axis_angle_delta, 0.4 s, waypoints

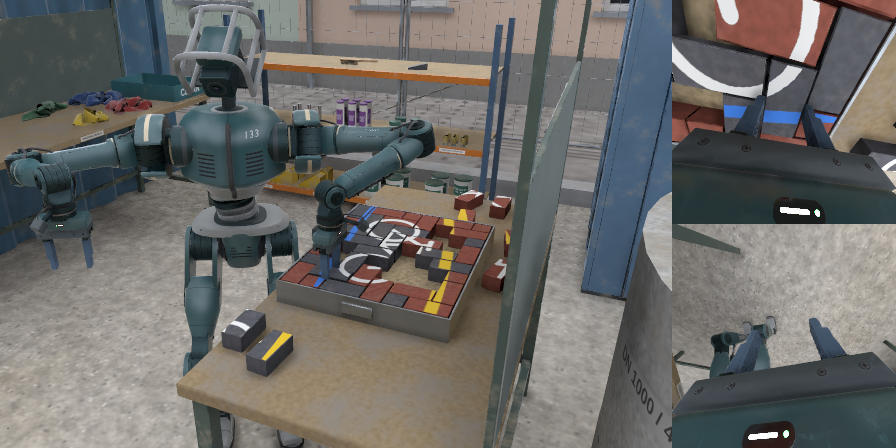R 408 -360 170, -1 0 -100, 0 -100 0, 68. L 339 251 77, 0 0 -100, 86 -51 0, 52. Base. Camera 1668 126 811, -91 9 -41, 11 99 0

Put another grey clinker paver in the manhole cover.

right position: 0.0 0.0 0.0
left position: -0.1 0.0 0.1; rotation: -0.03 -1.00 0.06 0.1; gripper: 6.8
base: 0.0 0.0 0.0
